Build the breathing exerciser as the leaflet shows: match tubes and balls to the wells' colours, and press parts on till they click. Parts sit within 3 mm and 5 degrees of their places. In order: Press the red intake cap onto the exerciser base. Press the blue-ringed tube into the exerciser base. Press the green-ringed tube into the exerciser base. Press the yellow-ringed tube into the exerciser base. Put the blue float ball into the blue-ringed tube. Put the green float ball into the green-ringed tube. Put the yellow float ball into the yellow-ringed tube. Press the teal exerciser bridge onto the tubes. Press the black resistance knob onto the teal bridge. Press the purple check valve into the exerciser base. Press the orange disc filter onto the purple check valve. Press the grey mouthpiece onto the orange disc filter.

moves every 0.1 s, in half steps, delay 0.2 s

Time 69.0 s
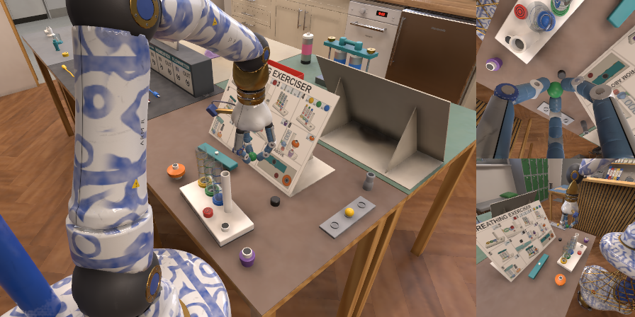C538 R502618411501600500567499574019t500482646i514509646m484509646e465519348

R412494527
R426500522
R448508516i495496497m505498498
R471514509
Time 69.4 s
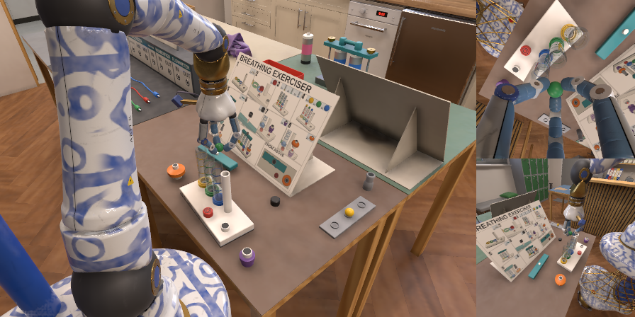C538 R482616417501600500567500574019t500482647i515509647m484509647e458518346

hold
R498504501t500505498
hold
Rm504497498
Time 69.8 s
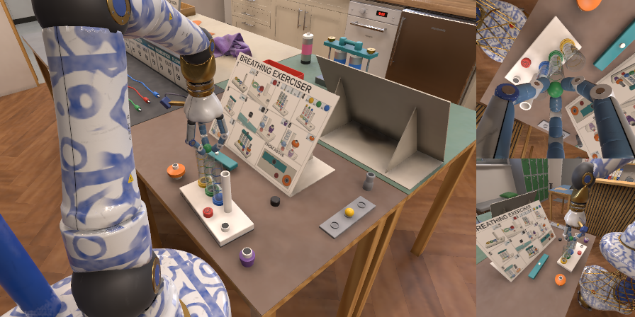C538 R477618419500600500567500574019t500482647i515509646m485509646e457519348

hold
hold
R500510500
R500520500
R500522500
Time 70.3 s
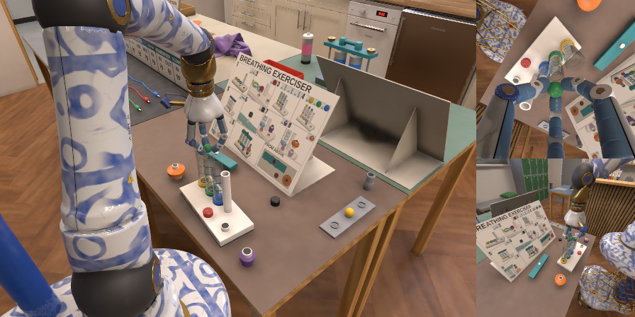C538 R477618419500600500567500574019t500482647i515509646m484509646e457519348

R501518498t500504498i496497498m504498498
R499510498t500501499i499499499m501499499
Rt500499500i501500500m499500500
R500500500t500499500i501501500m499501500
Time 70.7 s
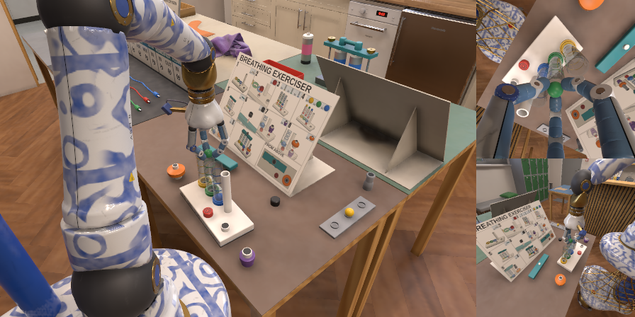C538 R477622418500600500567500574019t500482647i515509646m485509646e457520349

Rt500498500i502501500m498501500
Rt500497500i502501500m498501500
Rt500497500i503501500m497501500
Ri502501500m498501500
Rm499501500
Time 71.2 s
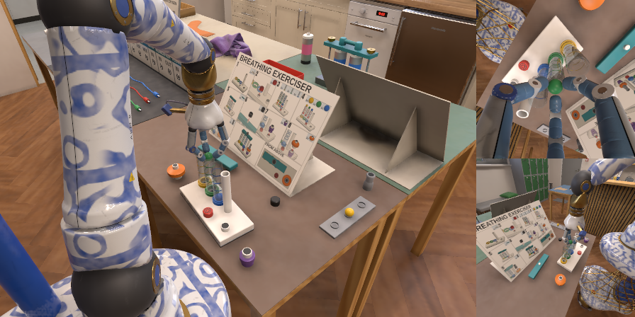C538 R477622418500600500567500574024t500479647i517510646m482510646e457520350

hold
hold
R502484501
R507468498t500498500i503502500m498501500
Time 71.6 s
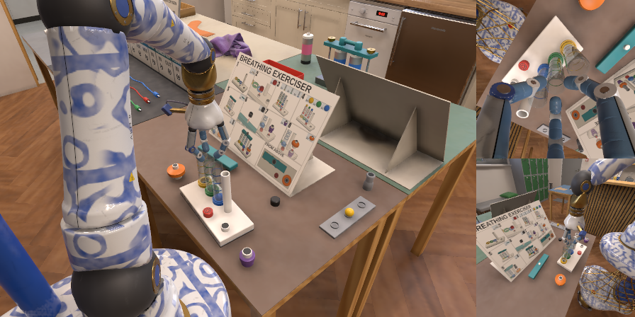C538 R477622418500600500567500574028t500477647i519511647m481511646e457520350

R527470491t500494500i506504500m495503500
R550484484m495503500
R576494476
R594498471
